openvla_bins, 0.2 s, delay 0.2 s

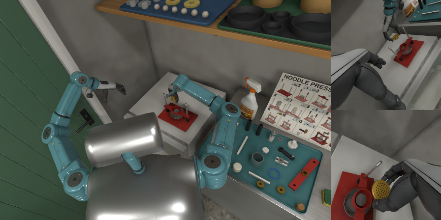R 57 -78 1170, 15 64 75, -38 -66 65, 48, tips 15 14 124, 24 76 126, 6 77 125. L -283 -68 1058, 16 63 76, -83 50 -25, 96, tips 15 12 123, 21 -106 124, 4 -106 125. Base. Camera 986, -15 -64 -76

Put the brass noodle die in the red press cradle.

131 142 146 128 128 128 88 128 128 128 128 128 128 128 128 128 128 128 128 128 128 128 255 128 128 128 128 128 128 128 128 128 128 128 128
